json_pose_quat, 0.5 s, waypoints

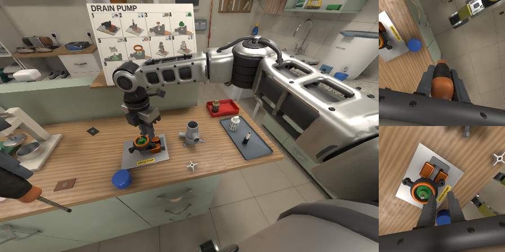R 464 6 133, -1 0 -100, -75 -66 0, 22. L 279 200 287, -2 -1 -100, -74 67 1, 29. Base. Head -20 44. Camera 117 -28 474, 68 -25 -69, -34 -94 0
{"right": {"position": [0.464, 0.006, 0.133], "rotation": [0.001, 0.910, -0.415, -0.004], "gripper": 0.022}, "left": {"position": [0.279, 0.200, 0.287], "rotation": [0.013, 0.406, -0.914, 0.001], "gripper": 0.029}, "base": [0.000, 0.000, 0.000], "head": [-0.350, 0.767]}

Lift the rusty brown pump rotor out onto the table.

{"right": {"position": [0.495, 0.042, 0.124], "rotation": [-0.002, 0.910, -0.415, -0.001]}, "left": {"gripper": 0.000}, "head": [-0.348, 0.766]}
